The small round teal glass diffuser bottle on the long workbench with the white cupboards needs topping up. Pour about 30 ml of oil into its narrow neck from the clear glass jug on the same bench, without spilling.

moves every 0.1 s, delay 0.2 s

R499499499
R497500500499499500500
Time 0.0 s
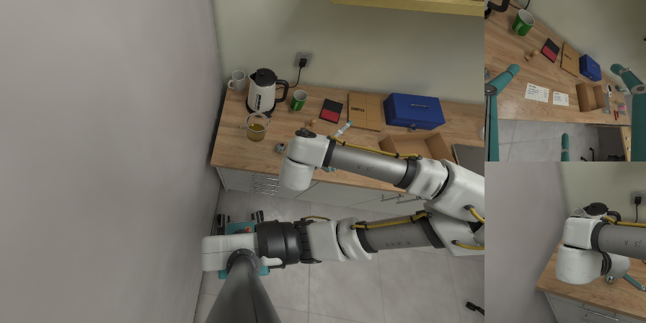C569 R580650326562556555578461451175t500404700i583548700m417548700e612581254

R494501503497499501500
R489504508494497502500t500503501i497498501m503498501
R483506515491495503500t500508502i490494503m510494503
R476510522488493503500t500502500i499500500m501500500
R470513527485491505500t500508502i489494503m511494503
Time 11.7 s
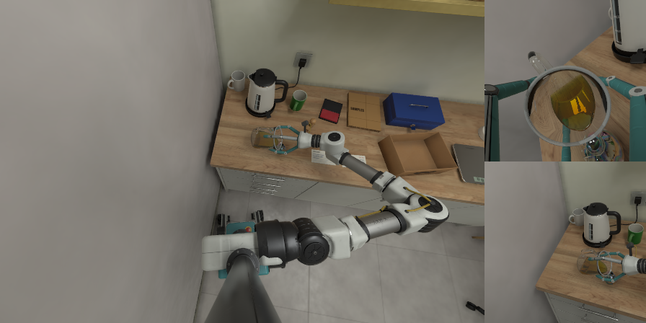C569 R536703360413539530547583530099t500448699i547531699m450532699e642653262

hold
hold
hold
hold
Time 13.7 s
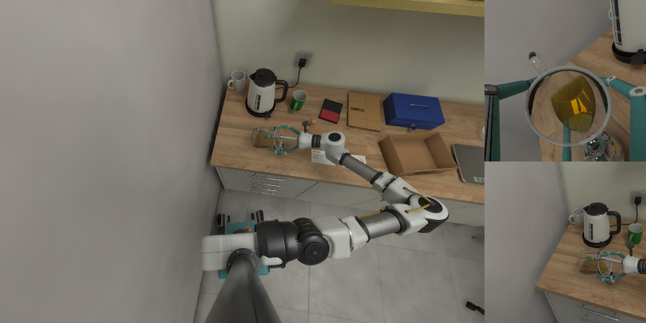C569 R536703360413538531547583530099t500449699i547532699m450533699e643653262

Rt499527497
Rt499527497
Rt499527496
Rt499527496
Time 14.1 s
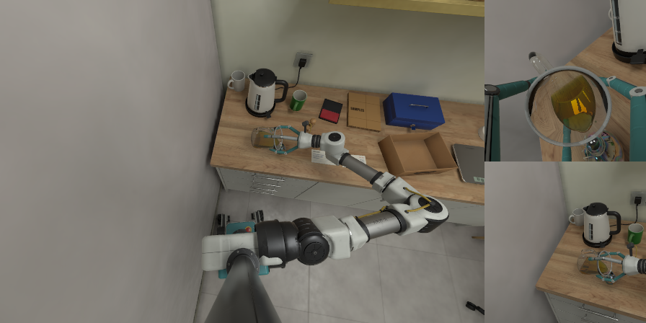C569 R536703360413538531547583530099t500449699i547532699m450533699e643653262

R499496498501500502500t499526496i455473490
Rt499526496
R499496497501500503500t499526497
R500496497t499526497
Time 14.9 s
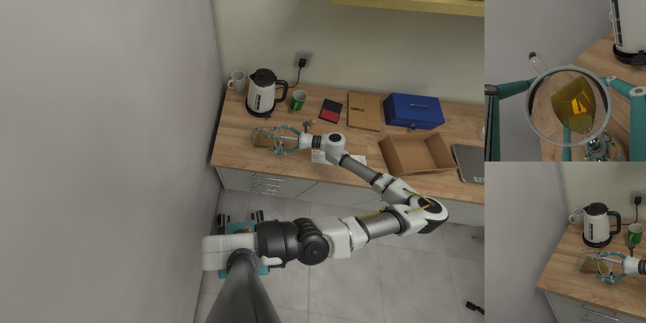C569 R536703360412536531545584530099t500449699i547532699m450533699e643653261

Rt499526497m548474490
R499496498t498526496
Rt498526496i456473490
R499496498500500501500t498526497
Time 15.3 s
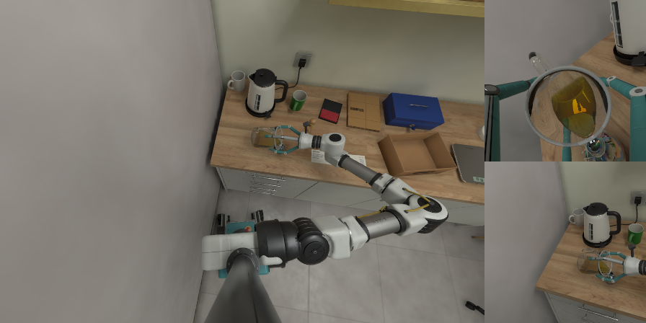C569 R536703360411534531543585531099t500449699i547532699m450533699e643653262

Rt498526497
Rt498526496
Rt498526496i456474490
R500497498501500501500t498526496
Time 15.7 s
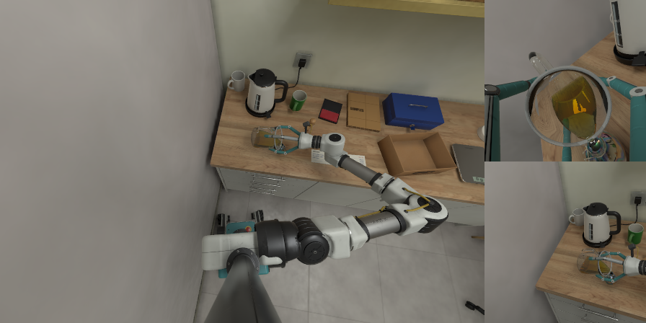C569 R536703360411534531543585531099t500449699i547532699m450533699e643653262

Rt498526497
Rt498526497
Rt498526497
Rt498526497
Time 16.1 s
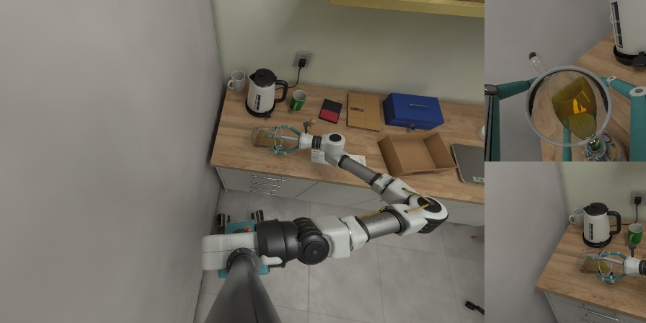C569 R536703360411534531543585531099t500450699i547533699m450533699e643653262

Rt498525497
Rt498525497
R499496498500500502500t498525497
Rt498525497
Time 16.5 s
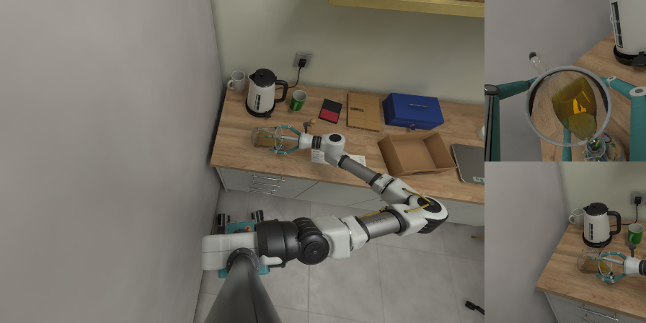C569 R536703360411534531543585531099t500450699i547533699m450533699e643653262

Rt498525497
Rt498525497m549474490
Rt498525497
Rt498525497
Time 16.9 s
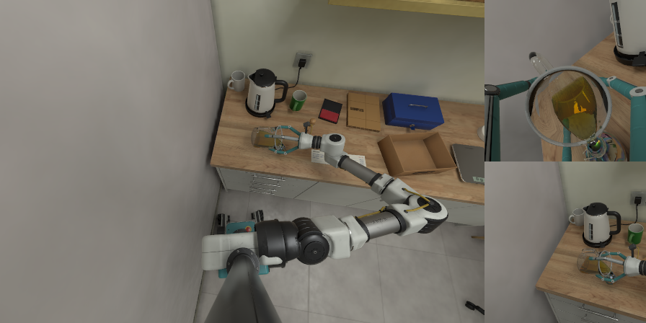C569 R536703360411533531542585531099t500450699i547533699m450533699e643653262

Rt498525497m548474490
Rt498525497
Rt498525497i456474491
Rt498525497
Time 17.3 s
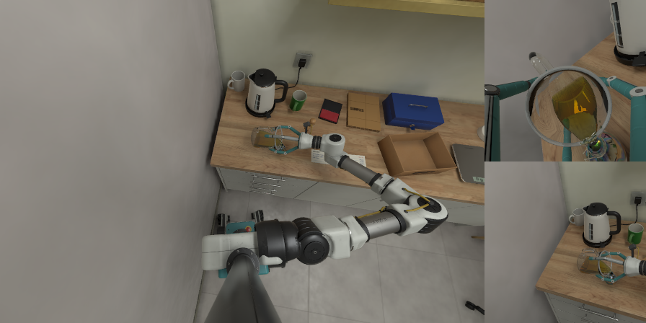C569 R536703360411533531542585531099t500450699i547533699m451534699e643653262

Rt498525497
Rt498525497
Rt498525497i456475491
Rt498525497
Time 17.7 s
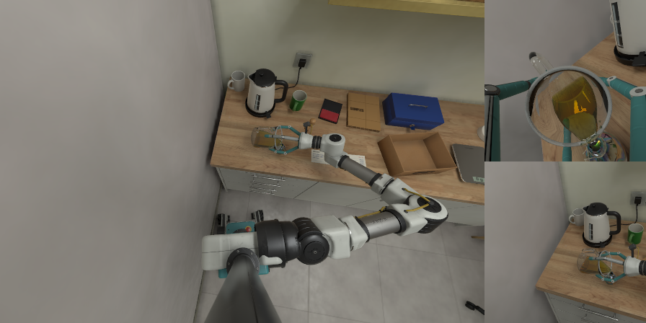C569 R536703360411533531542585531099t500450699i547533699m451534699e643653262

Rt498525497
Rt498525497
Rt498525497
Rt498525497
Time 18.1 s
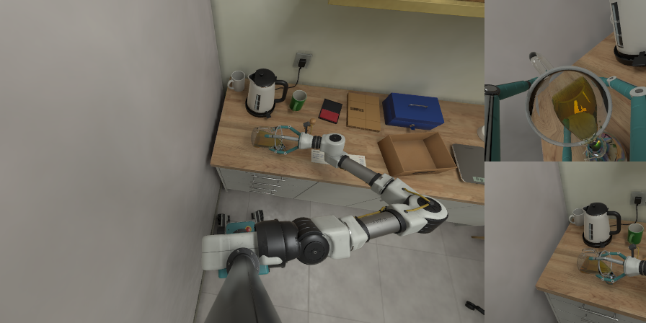C569 R536703360411533531542585531099t500450699i547533699m451534699e643653262

Rt498525497
Rt498524497
Rt498524497
Rt498524497
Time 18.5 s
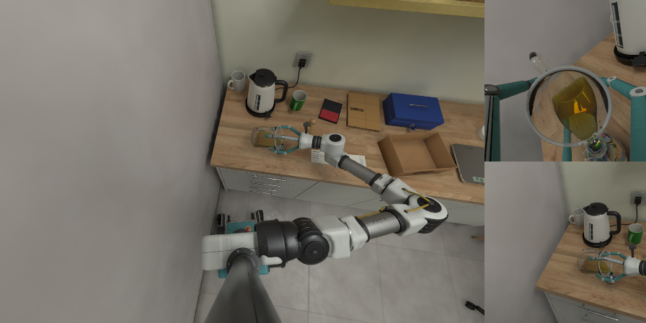C569 R536703360411533531542585531099t500450699i547533699m451534699e643653262

Rt498524497
Rt498524497
Rt498524497
R500496498501500501500t498524497
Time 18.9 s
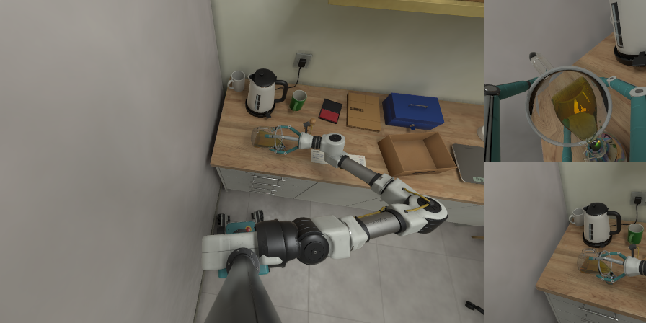C569 R536703360411533531542585531099t500450699i547533699m451534699e643653262

Rt498524497
Rt498524497
Rt498524497
Rt498524497
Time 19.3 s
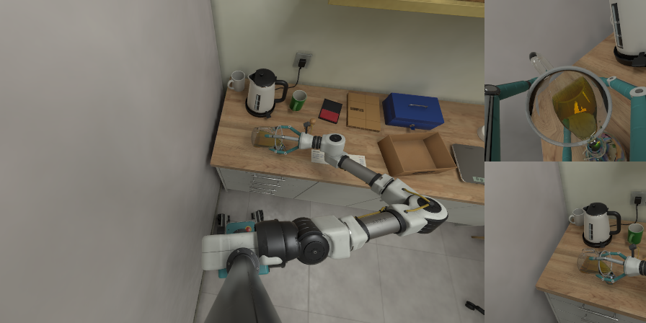C569 R536703360411532531542585531099t500450699i547533699m451534699e643654261

Rt498524497
Rt498524497i456475491e501498500
Rt498524497
Rt498524497
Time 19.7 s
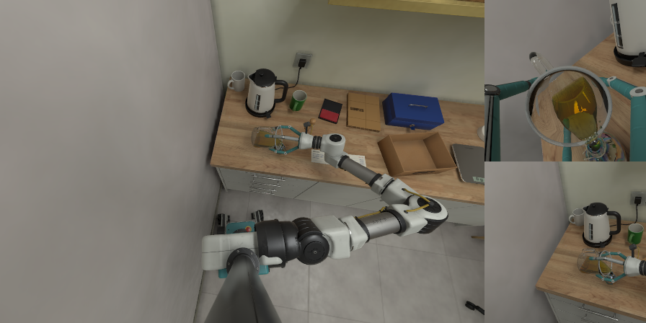C569 R536703360411532531542585531099t500450699i547533699m451534699e643654261

R499497497t498524497
Rt498524497
Rt498524497
R499496498501500502500t498524497
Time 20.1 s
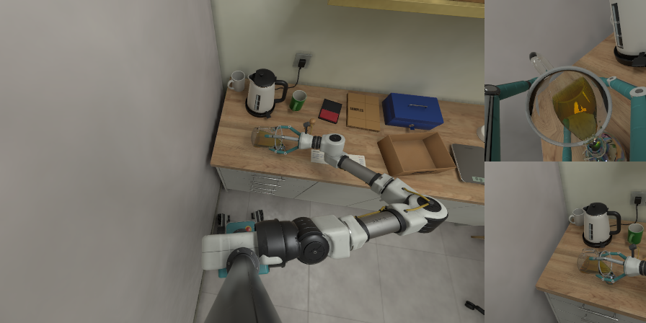C569 R536703361411532531542585531099t500450699i547533699m450534699e643653262

Rt498524497
Rt498524497
Rt498524497
Rt498524497
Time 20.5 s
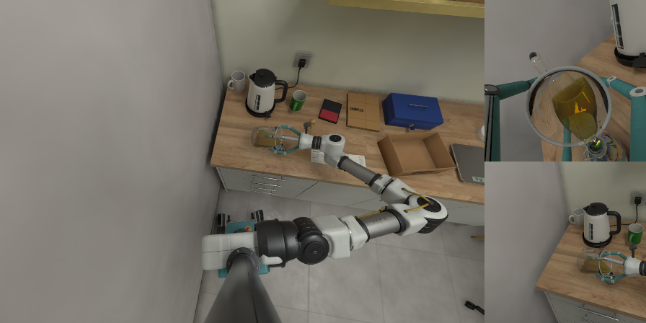C569 R536703361410531531541586532099t500450699i547533699m450534699e643653262

Rt498524497
R500497498t498524497
Rt498524497
Rt498524497
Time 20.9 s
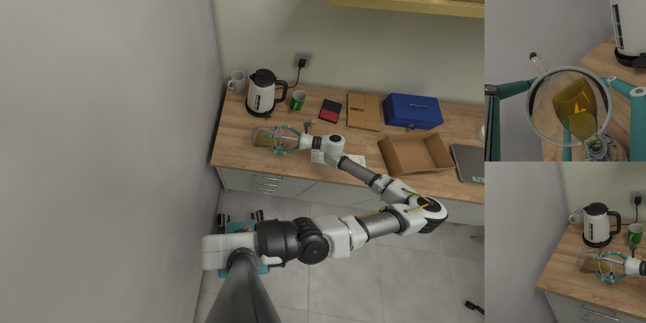C569 R536703361410531531541586532099t500450699i547533699m450534699e643654262

Rt498524497m549475490
Rt498524497
Rt498524497
Rt498524497
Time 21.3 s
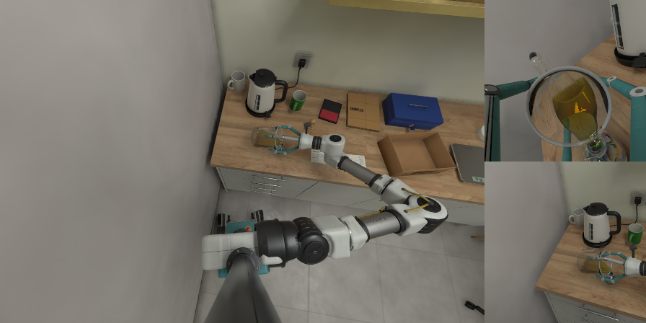C569 R536703361410531531541586532099t500450699i547533699m451534699e643654262

Rt498524497i456476491
Rt498524497
Rt498524497
Rt498524497
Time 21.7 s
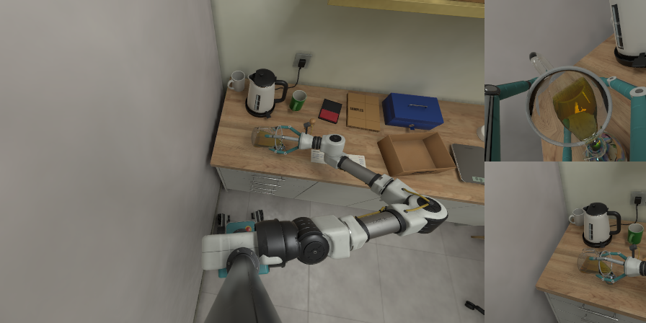C569 R536703361410531531541586532099t500450699i547533699m451534699e643654262

Rt498524497
Rt498524497
Rt498524497
Rt498523497
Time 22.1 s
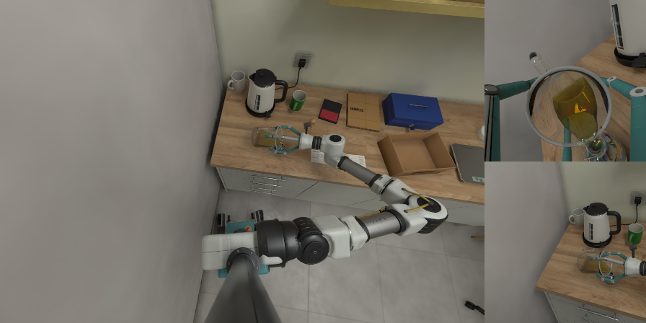C569 R536703361410531531541586532099t500450699i547533699m451534699e643654262

Rt498523497
Rt498523497
Rt498524497
Rt498524497
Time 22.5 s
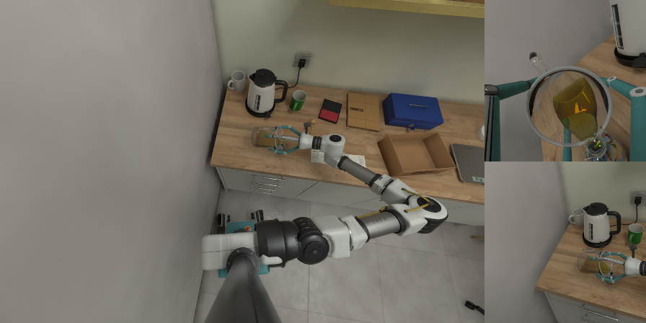C569 R536703361410531531541586532099t500450699i547533699m451534699e643654262

Rt498523497
Rt498523497
Rt498523497
Rt498523497
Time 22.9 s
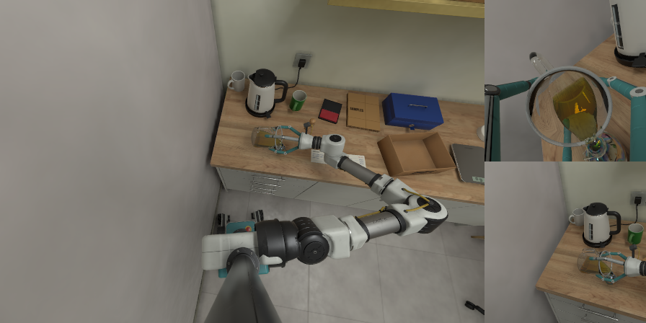C569 R536703361410531531541586532099t500450699i547533699m451534699e643654262

Rt498523497
Rt498523497
R499496498500500502500t498523497
Rt498523497
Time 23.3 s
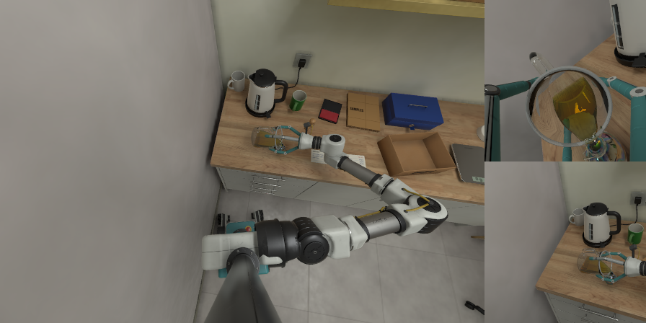C569 R536703361410531531541586532099t500450699i547533699m451534699e643654262

Rt498523497
Rt498523497
Rt498523497
Rt498523497
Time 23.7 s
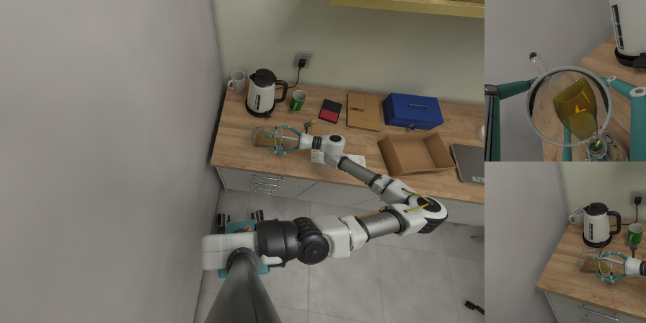C569 R536703361410530531540586531099t500450699i547533699m451534699e643654262

Rt498523497
Rt498523497
Rt498523497i455476491
Rt498523497m549474490
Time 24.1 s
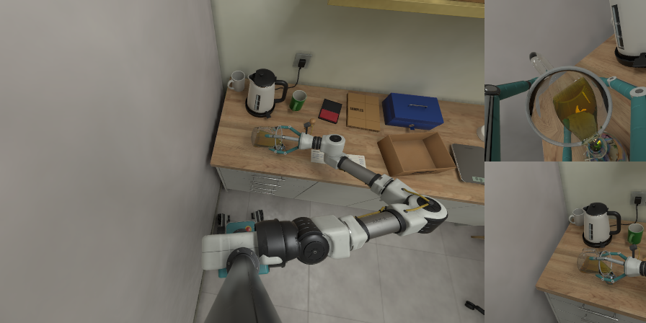C569 R536703360410530531540586531099t500450699i547533699m451534699e643654262

Rt498523497
R500497498t498523497
Rt498523497
Rt498523497
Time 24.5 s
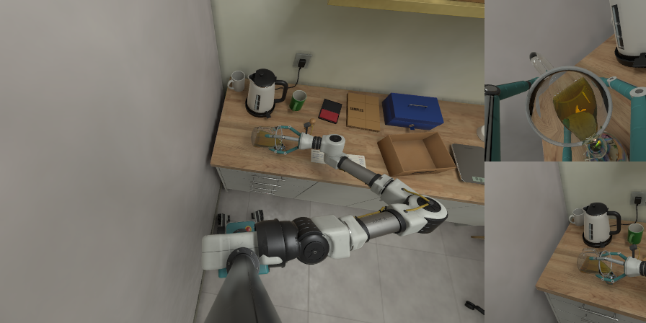C569 R536703360410530531540586531099t500450699i547534699m450534699e643654262

Rt498523497
R499496498501500501500t498523497
Rt498523497
Rt498523497
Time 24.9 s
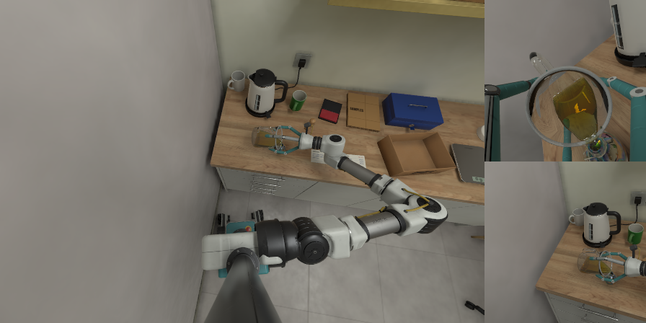C569 R536703360410530531540586531099t500450699i547534699m450534699e643654261

Rt498523497
Rt498523497
Rt498523497
Rt498523497
